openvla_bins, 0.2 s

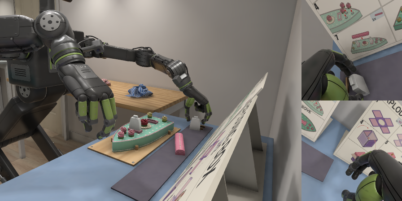R -117 60 447, -6 97 25, 83 19 -53, 29, tips 15 25 124, 24 69 126, 7 69 125, -10 40 66, -21 39 59. L 188 78 872, -6 97 24, -97 -12 21, 45, tips 15 -17 124, 24 -77 125, 6 -76 125, -10 -40 66, -22 -39 59. Base. Camera 1104, 6 -97 -24

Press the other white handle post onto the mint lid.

128 128 128 128 128 128 76 128 128 128 128 128 128 128 128 128 128 128 128 128 128 128 127 133 129 128 128 128 99 128 127 128 128 130 128 128 130 128 128 128 128 128 128 128 128 128 128
